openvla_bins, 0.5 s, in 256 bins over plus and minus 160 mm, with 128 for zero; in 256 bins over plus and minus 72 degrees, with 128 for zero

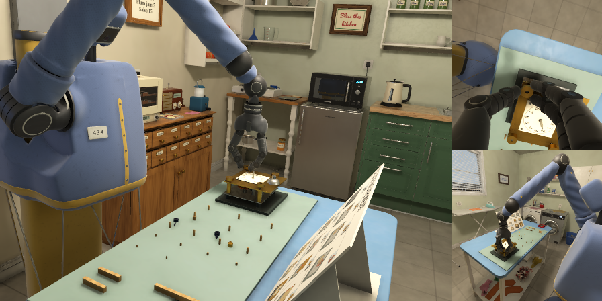R 74 44 1251, -8 96 26, 96 15 -22, 17, tips 0 -23 177, 15 16 178, -15 17 178. Base. Camera 472, 8 -96 -26

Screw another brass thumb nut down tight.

128 128 129 120 213 151 1 128 132 126 128 124 127 128 124 126 128 128 128
